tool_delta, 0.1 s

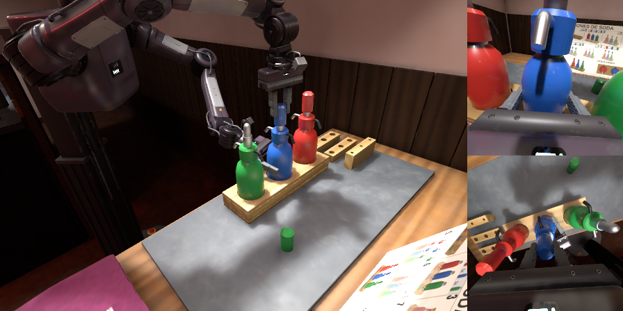R 106 304 706, 0 100 0, -89 0 -45, 32. L 110 482 702, 78 21 -59, -60 0 -80, 78. Base. Camera 585, -4 53 85, 100 8 0

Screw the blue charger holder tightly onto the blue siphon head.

R500500501500500551490 L500499500500500500484 B500500500
